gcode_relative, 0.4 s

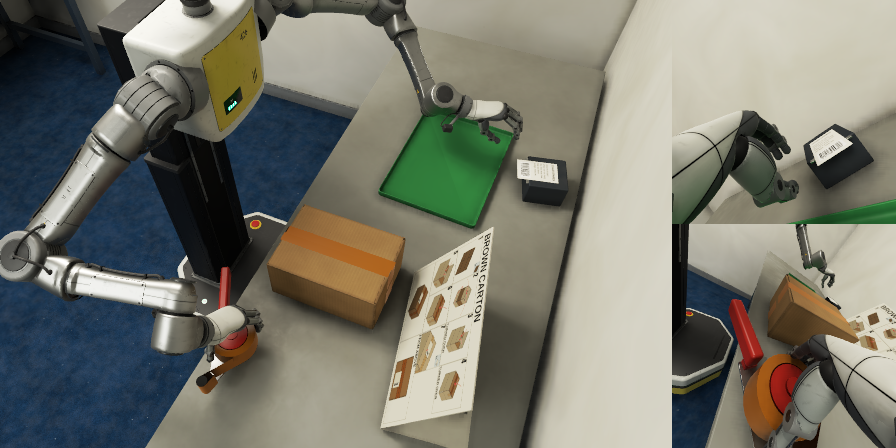R 322 -470 858, 0 0 -100, 39 92 0, 104, tips 8 -17 130, 26 117 133, 6 108 136, -11 106 131. L 754 383 908, 57 14 -81, -78 -19 -59, 40, tips 14 -23 134, 25 -79 135, 7 -79 135, -11 -79 131. Base. Camera 766 -840 1992, -25 54 -80, 91 41 -1

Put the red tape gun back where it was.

T1 G91 G1 X8.5 Y-26.1 Z5.7 A0.2 B0.0 C-19.7 S98.2
T1 M100 (thumb) 0.0 -1.0 0.0
T2 G91 G1 X0.0 Y0.0 Z0.0 A0.0 B0.0 C0.0 S39.3
